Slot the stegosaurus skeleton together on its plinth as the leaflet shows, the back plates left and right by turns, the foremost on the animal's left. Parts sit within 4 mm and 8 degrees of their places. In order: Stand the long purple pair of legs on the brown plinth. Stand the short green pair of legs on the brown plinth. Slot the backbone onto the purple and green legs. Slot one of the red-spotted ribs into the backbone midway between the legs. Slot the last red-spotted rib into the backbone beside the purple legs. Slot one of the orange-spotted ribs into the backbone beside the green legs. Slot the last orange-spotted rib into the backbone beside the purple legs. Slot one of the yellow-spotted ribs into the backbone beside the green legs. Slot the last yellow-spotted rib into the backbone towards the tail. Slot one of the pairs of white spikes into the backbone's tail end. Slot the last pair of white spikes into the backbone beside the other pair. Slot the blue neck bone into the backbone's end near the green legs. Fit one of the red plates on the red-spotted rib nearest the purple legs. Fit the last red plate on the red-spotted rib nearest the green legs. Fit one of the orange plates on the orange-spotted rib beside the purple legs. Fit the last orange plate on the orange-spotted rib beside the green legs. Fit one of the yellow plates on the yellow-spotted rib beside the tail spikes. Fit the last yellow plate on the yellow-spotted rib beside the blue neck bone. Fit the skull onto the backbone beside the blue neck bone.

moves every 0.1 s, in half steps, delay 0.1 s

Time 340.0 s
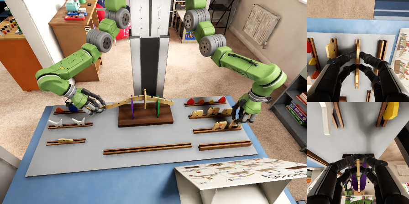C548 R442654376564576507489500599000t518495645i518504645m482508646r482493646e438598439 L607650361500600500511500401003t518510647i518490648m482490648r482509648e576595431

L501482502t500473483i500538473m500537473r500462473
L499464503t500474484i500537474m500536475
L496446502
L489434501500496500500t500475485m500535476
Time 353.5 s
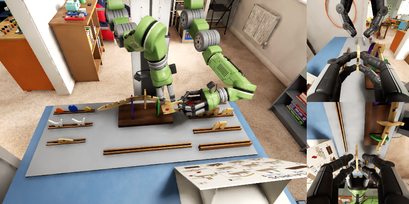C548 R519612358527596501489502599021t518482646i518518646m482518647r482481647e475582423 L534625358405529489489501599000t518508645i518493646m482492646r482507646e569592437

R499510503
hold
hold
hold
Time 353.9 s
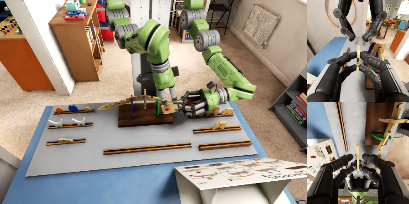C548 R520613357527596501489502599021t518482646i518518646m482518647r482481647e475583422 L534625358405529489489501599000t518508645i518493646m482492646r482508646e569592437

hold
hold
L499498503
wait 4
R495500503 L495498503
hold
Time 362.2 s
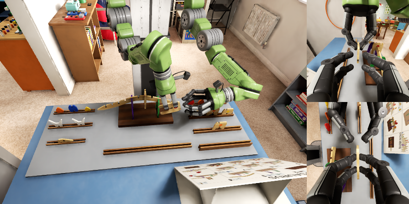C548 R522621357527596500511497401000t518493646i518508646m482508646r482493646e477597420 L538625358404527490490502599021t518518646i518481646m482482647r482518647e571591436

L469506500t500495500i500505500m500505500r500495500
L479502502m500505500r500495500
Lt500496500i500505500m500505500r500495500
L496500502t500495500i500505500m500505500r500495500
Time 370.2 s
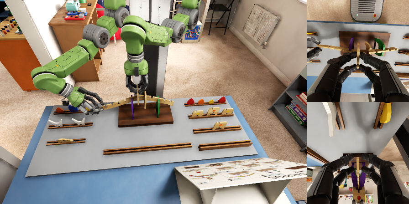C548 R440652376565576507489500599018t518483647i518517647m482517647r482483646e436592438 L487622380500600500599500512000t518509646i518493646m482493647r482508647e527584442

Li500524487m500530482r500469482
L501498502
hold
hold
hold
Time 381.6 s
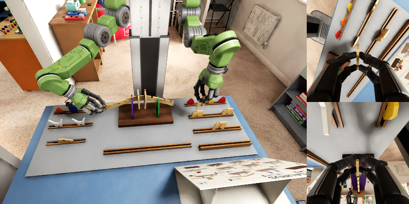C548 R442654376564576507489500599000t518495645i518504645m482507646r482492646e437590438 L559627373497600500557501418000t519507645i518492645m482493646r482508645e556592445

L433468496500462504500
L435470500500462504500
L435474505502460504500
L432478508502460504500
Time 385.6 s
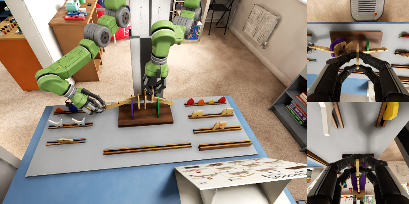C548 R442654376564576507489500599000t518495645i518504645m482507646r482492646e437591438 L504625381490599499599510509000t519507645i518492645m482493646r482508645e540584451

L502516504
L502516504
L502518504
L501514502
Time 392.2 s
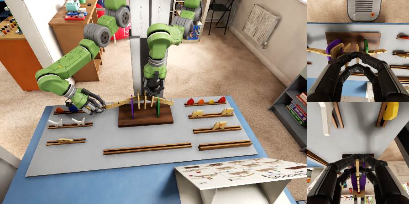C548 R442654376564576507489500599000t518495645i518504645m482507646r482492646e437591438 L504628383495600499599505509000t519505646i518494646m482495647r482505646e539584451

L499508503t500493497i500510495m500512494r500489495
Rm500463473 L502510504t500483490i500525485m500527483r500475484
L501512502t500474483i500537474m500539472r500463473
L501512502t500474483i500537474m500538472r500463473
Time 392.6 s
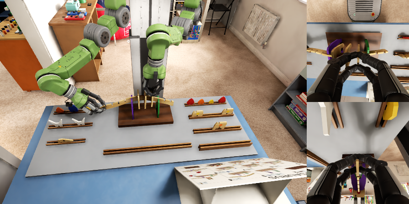C548 R442654376564576507489500599000t518495645i518504645m482507646r482492646e437591438 L504629383495600499599505509000t519504646i518494646m482495647r482506646e538585451

hold
hold
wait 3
L502498504t500478486i500533478m500534476r500467477
L504492503t500492494i500517490m500517489r500483490
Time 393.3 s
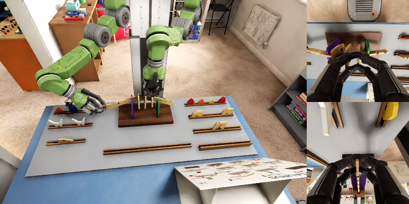C548 R442654376564576507489500599000t518495645i518504645m482507646r482492646e437591438 L504629383495600499599505510000t519503645i518494646m482495646r482505646e538585451

L505488502500498500500t500508500i500497499m500496498r500504499
L511486499500494500500t500513502i500489501m500488501r500512501
R502498504 L523488497500488500500m500489501r500511501
L535490493500482500500t500507501
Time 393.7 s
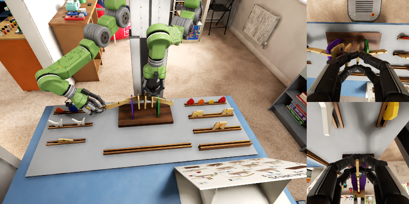C548 R442654376564576507489500599000t518495645i518504645m482507646r482492646e437591438 L504628382495600499599505511002t519510645i518492645m482492645r482508645e538584451

L549492490502476499500
L560496485502470499500
Re499498498 L566500484502464499500m500499500e519502493
L568502483502462499500
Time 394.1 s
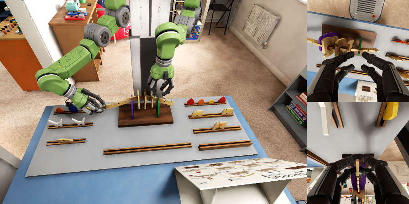C548 R442654376564576507489500599000t518495645i518504645m482507646r482492646e437591438 L513626380495600500596505527017t519517646i518483647m482484647r482517646e542582451

L568504483502464499500
L568508483501464497500
L568510483501464497500
L568510483501462497500
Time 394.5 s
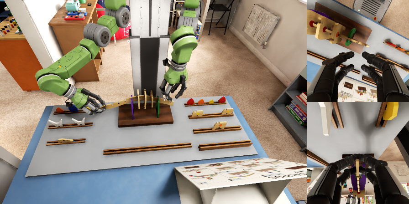C548 R442654376564576507489500599000t518495645i518504645m482507646r482492646e437591438 L527628376496600500585503552018t519517646i518483647m482483647r482517646e546583450

L568512483500462500500
L568514483500464500500
L570516484501464497500
L569516485501464497500
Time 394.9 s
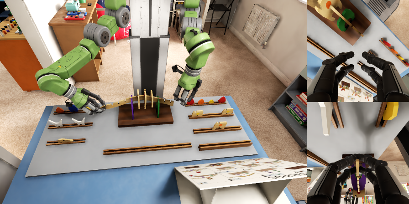C548 R442654376564576507489500599000t518495645i518504645m482507646r482492646e437591438 L541630372496600500569502573018t519517646i518483647m482483647r482517646e550583448

L568518483499462498500
L568518483499464498500
L568518483499464498500
L568518483499464498500
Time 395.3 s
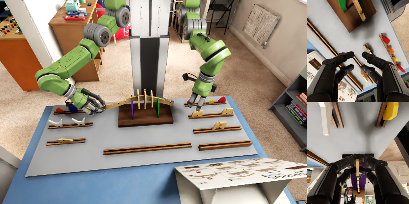C548 R442654376564576507489500599000t518495645i518504645m482507646r482492646e437591438 L557635367498600500545501590018t519517646i518483647m482483647r482517646e555583444

L568520483501462497500
L568520483501462497500
L568520483499464498500
L566522484499464498500
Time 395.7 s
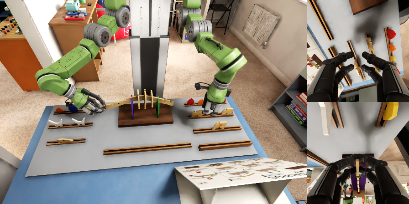C548 R442654376564576507489500599000t518495645i518504645m482507646r482492646e437591438 L569638364499600501522500598018t519517646i518483647m482483647r482517646e559583440

L562522486499466498500
L556522487499470498500
L545524490499476498500
L532526492499482498500
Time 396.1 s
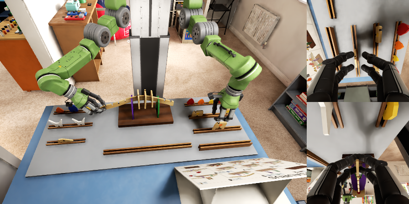C548 R442654376564576507489500599000t518495645i518504645m482507646r482492646e437591438 L582643360499600501498499600018t519517646i518483647m482483647r482517646e564582435

L519524497499490498500
L509518500
Le499514503
hold
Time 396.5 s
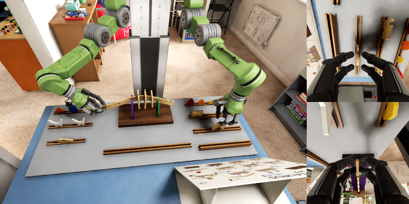C548 R442654376564576507489500599000t518495645i518504645m482507646r482492646e437591439 L587648359500600501489499599018t519517646i518483647m482483647r482517646e566584433

hold
hold
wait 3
L501508502498498501500
L501516502
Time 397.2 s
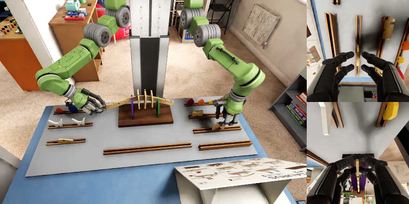C548 R442654376564576507489500599000t518495645i518504645m482507646r482492646e437591438 L587649359500600500490500599018t519517646i518483647m482483647r482517646e566584434

L502524504
L501524502t500498500i500503500m500503500r500497500
L499520503t500496500i500505500m500505500r500495500
L501512502t500496500i500505500
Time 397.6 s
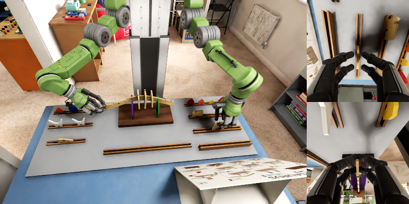C548 R442654376564576507489500599000t518495645i518504645m482507646r482492646e437591438 L587654359500600500489500599016t519516646i518484647m482484647r482516647e566587434

L501506502t500496500i500505500m500505500r500495500
Lt500496500i500505500m500505500r500495500
Lt500496500i500505500m500505500r500495500
Lt500496500i500505500m500505500r500495500
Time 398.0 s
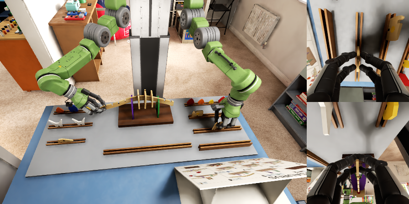C548 R442654376564576507489500599000t518495645i518504645m482507646r482492646e437591438 L587655359500600500489500599006t519511646i518489647m482489647r482511647e566587434

Lt500496498i500507497m500507497r500493497
L499498503t500486493i500522488m500522488r500479488
L499488503t500477486i500534477m500534477r500466477
L499474503t500474484i500536474m500537474r500463474
L496462505500502500500m500536475r500464475
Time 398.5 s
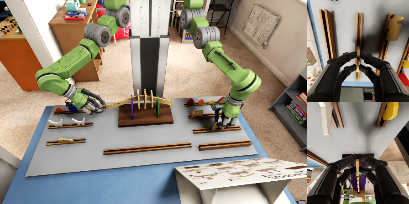C548 R442654376564576507489500599000t518495645i518504645m482507646r482492646e437591438 L586654359500600500489500599000t519509646i518493646m482492646r482508646e566587434

L485456506500508500500t500476485i500535475
L464450509500516500500
L441444512500522500500
L417440518500532500500e466490517
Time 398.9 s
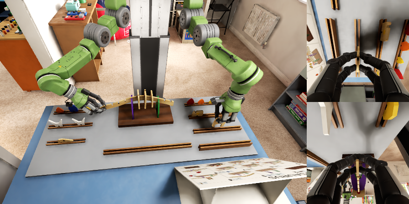C548 R442654376564576507489500599000t518495645i518504645m482507646r482492646e437591438 L583646360500600499494501600000t519508645i518493646m482492646r482508646e564584435

L400438520500540500500e460490518
L390436523501544502500
L386436523503544501500
L386436523503546501500
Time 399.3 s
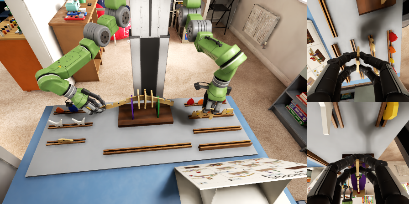C548 R442654376564576507489500599000t518495645i518504645m482507646r482492646e437590438 L564633363500600499520501598000t519508645i518493646m482492646r482508646e557581440

L386436523501546502500
L386436523501546502500e462476504
L384440524501546502500e458480497
L386446523502546499500e456478493
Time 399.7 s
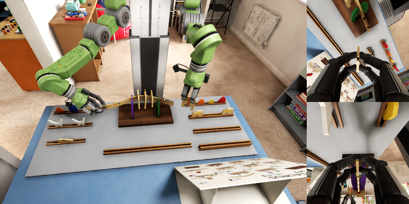C548 R442654376564576507489500599000t518495645i518504645m482507646r482492646e437590438 L540620367500600499550501587000t519508645i518493646m482492646r482508646e548576443

L386452523500546500500
L386460523501546502500
L387468525501544502500
L389478524501544502500
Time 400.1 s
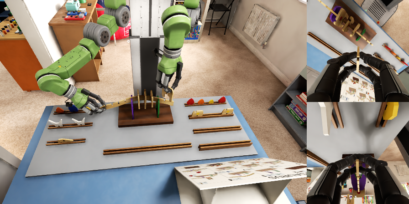C548 R442654376564576507489500599000t518495645i518504645m482507646r482492646e437590438 L513610372500600499578500563000t519508645i518493646m482492646r482508646e537570442

L387492525501546502500
L388510522501544502500
L390524523500544500500
L401542522498540501500
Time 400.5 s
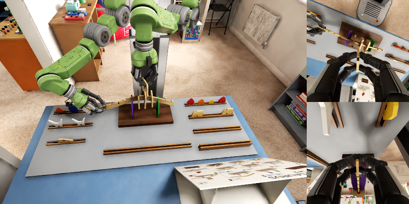C548 R442654376564576507489500599000t518495645i518504645m482507646r482492646e437590438 L492609376500600500592500539000t519508645i518493646m482492646r482508646e529569441

L415554519499534503500
L439562513499524503500
L462560509499516503500
L485550506
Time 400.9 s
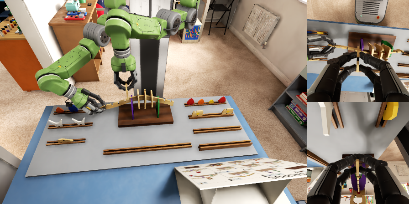C548 R442654376564576507489500599000t518495645i518504645m482507646r482492646e437590438 L474619380500600500599500515000t519508645i518493646m482492646r482508646e520574439

L497536504
L504518503498500501500
L504506503
hold
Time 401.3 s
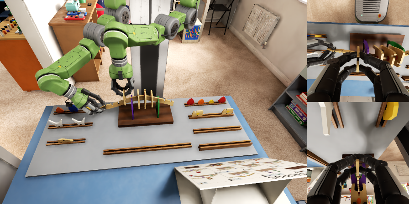C548 R442654376564576507489500599000t518495645i518504645m482507646r482492646e437590438 L472627380500600500599500511000t519508645i518493646m482492646r482508646e519579440

hold
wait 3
L503500501501500502500
L503500501499500503500
L501502502499500503500
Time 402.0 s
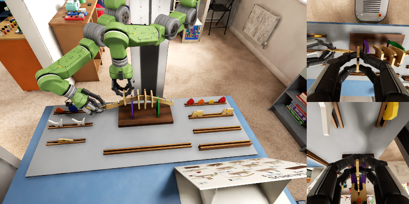C548 R442654376564576507489500599000t518495645i518504645m482507646r482492646e437590438 L472627380499600500599501511000t519508645i518493646m482492646r482508646e519579440

L501502502
L502508504
L504514503
L502518504
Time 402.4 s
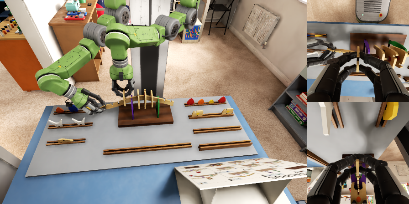C548 R442654376564576507489500599000t518495645i518504645m482507646r482492646e437590438 L472628380498600499599502511000t519508645i518493646m482492646r482508646e520580440

L501516502
L501516502
L504514503
L504510503
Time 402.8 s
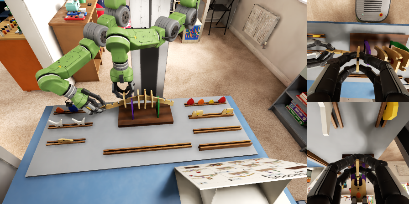C548 R442655376564576507489500599000t518495645i518504645m482507646r482491646e437590438 L472631380498600499599502511000t519508645i518493646m482492646r482508646e520582440

L502510504
L502514504
L502516504t499477487m500536475
L504522503
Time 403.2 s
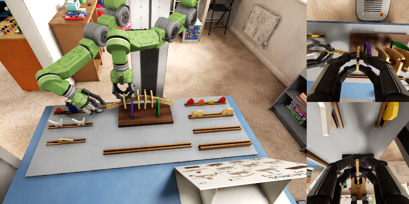C548 R442655376564576507489500599000t518495645i518504645m482507646r482491646e437590438 L471633380498600499599502511000t519508645i518493646m482492646r482508646e520582441

Rm500463474 L504526503
hold
Rr500535476
hold
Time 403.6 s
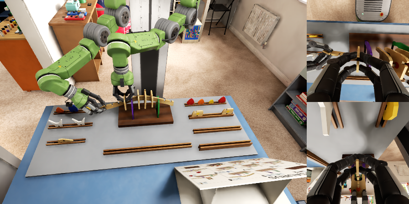C548 R442655376564576507489500599000t518495645i518504645m482507646r482491646e437590438 L471636380498600499599502511000t518508645i518493645m482492646r482508645e520584440

hold
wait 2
Lt500487494i500519490m500520490r500480490
L502498504t500499500i500501500m500501500r500499500
Lt500501500i500499500m500499500r500501500
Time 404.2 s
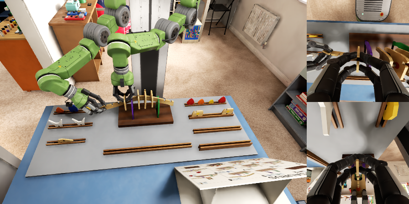C548 R442655376564576507489500599000t518495645i518504645m482507646r482491646e437590438 L472636380498600499599502511000t518509645i518493645m482492646r482508646e520584441

Lt500502500i500499500m500499500r500501500
L501498502t500502499i500499499m500499499r500501499
L503496501t500502499i500498499m500498499r500502499
L505484502t500502499
L508470503500498500500t500501500
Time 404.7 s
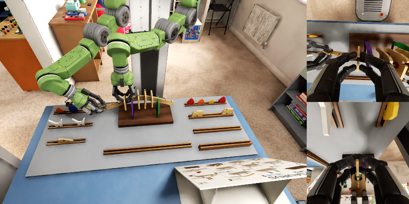C548 R442654376564576507489500599000t518495645i518504645m482507646r482492646e437590438 L472636380498600499599502511006t518512645i518490646m482489646r482511646e520584441

L517460502500492500500t500499500
L530456502500486500500t500502501i500496501m500496501r500504501
L548454502500478500500t500503501i500495501
L562458502502470499500t500504501m500496501r500504501
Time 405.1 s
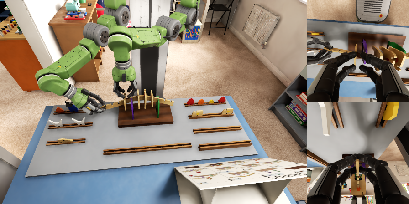C548 R442654376564576507489500599000t518495645i518504645m482507646r482492646e437590438 L475629380498600499599502516008t518513645i518488645m482488646r482512645e522581441

L571470502502466499500
L575480502502464499500i500498500m500498500
L577492501502462499500r500501500
L578500502502462499500
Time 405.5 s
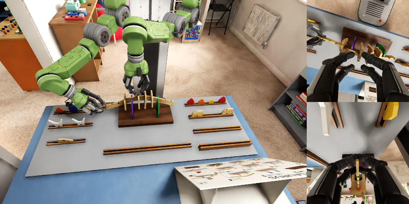C548 R442654376564576507489500599000t518495645i518504645m482507646r482492646e437590438 L488622380498600499592502539016t518516646i518484646m482484647r482516646e529578444

L578508502502462499500
L578512502500464500500e534512518
L577518501500464500500e533516517
Re499500498 L577522501501462497500e529526512
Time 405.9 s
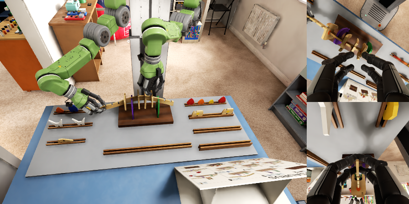C548 R442655376564576507489500599000t518495645i518504645m482507646r482492646e437590438 L506624380498600499577502564017t518516646i518483646m482483646r482516646e539580449

L577526501501462497500
L578530502502462499500
L578530502500464500500
L578532502499464498500
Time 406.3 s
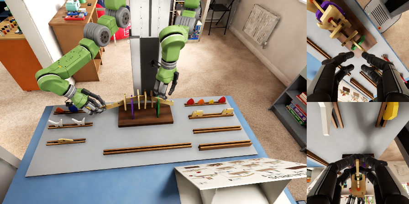C548 R442654376564576507489500599000t518495645i518504645m482507646r482492646e437590438 L522630379499600500556501583017t518516646i518483646m482483646r482516646e545584452

L578534502499462498500
L577534501500462500500
L577536501500462500500
L577536501501462497500
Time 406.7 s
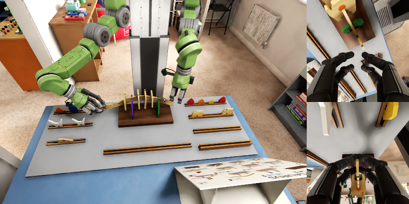C548 R442654376564576507489500599000t518495645i518504645m482507646r482492646e437590438 L536636379499600500535501593017t518516646i518483646m482483646r482516646e548587455

L578536502501464497500
L577534501499464498500
L572532501500466500500
L564532503499468498500
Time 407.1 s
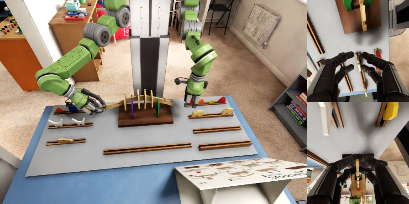C548 R442654376564576507489500599000t518495645i518504645m482507646r482492646e437590438 L551643379499600500509500600017t518516646i518483646m482483646r482516646e553589456

L551530503499476498500
L535530502499484498500
L521524501500490500500
L510518502
